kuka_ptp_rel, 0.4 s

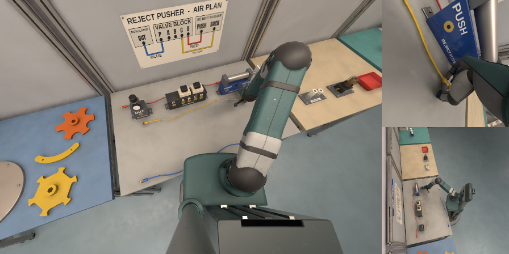R joints 19 49 110 -23 -37, 599 -196 859, 7 -41 -91, 99 17 0, 4, tips 18 32 104, 19 60 105, 6 43 71. Torso joints 698. Base. Head 0 64. Camera 2 173 1628, 44 0 -90, 0 -100 0

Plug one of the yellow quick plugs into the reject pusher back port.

PTP_REL {A1 -0.02, A2 0.05, A3 -0.05, A4 0.01, A5 0.01}
GRIP(12.2)
SET_thumb({thumb_x -0.3, thumb_y -4.3, thumb_z 1.9})
SET_index({index_x -1.2, index_y 5.9, index_z 3.3})
SET_middle({middle_x 0.0, middle_y 0.0, middle_z 1.5})
